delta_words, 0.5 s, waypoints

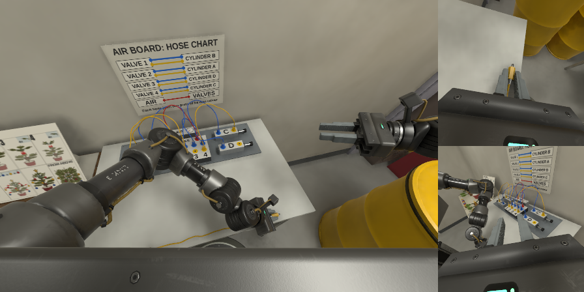R 286 307 283, -90 27 33, 34 0 94, 28. L 209 634 147, 69 71 17, 24 0 -97, 14. Base. Head 0 53. Camera 650, 0 80 61, 100 0 0

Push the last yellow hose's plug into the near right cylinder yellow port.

R right 0 L right 31 up 64 away 10 tipaway 8 cw 4 tipleft 2 close 14 B500500500
